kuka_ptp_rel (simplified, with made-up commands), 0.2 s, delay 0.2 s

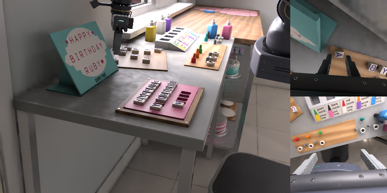R joints -27 13 4 105 -19 73 38, 365 -96 269, 0 0 -100, 0 -100 0, 110. L joints 6 49 -18 72 -10 50 26, 578 371 57, 6 5 -100, 61 -79 0, 35. Torso joints 491. Camera 16 1236 322, 42 -82 -39, -88 -48 6

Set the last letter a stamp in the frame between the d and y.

L: PTP_REL {A1 0.01, A2 0.04, A3 0.00, A4 -0.06, A5 0.01, A6 0.03, A7 0.00}
